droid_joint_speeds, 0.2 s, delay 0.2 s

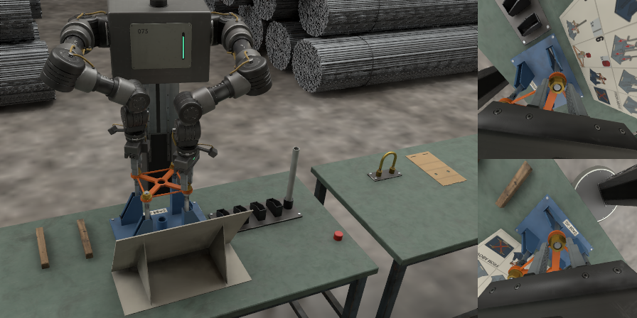R joints 95 12 -120 122 -62 -11 -55, 384 -117 240, 0 -1 -100, -95 32 0, 34. L joints 88 4 -109 89 -71 -1 55, 496 41 239, 0 0 -100, 86 -51 0, 34. Torso joints 916. Base. Camera 1871 -168 1230, -81 23 -54, 23 97 7

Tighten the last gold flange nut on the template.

[0.10, -0.04, -0.08, 0.04, 0.11, 0.02, -2.14, 0.69, 0.01, 0.03, 0.02, 0.01, 0.01, 0.03, 2.17, 0.69, -0.013, 0.000, 0.000, 0.00]
